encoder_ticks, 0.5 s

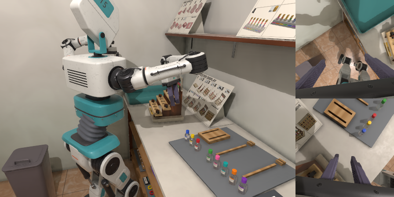R joints 117 56 -113 121 -83 96 -26, 379 -300 979, -1 -26 -97, -100 5 0, 39. L joints 128 61 -97 116 -61 105 -91, 351 266 1116, 0 0 -100, 51 -86 0, 128. Torso joints 358. Base. Camera -528 -824 1407, 72 59 -36, 63 -78 -1
3382,2683,766,3427,1098,3140,1755,39,3509,2737,945,3368,1354,3244,1009,128,358,0,0,2048

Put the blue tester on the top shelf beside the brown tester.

3361,2952,710,3529,957,3165,1702,39,3509,2736,945,3368,1354,3244,1009,128,358,0,0,2048
